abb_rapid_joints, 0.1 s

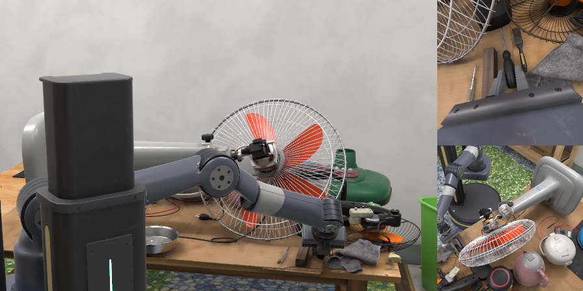R joints 103 88 21 48 57 95, 32 -757 19, 54 -46 -71, -65 -76 0, 23. Torso joints 321. Camera -1120 416 683, 79 -57 -22, -58 -82 1
MoveAbsJ [102.7,88.1,21.2,48.3,56.9,95.4], vmax, fine, tool0;
g_MoveTo 23.3;
Set_torso [320.7];

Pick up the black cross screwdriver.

MoveAbsJ [102.8,85.2,23.8,48.2,57.2,95.5], vmax, fine, tool0;
g_MoveTo 0.0;
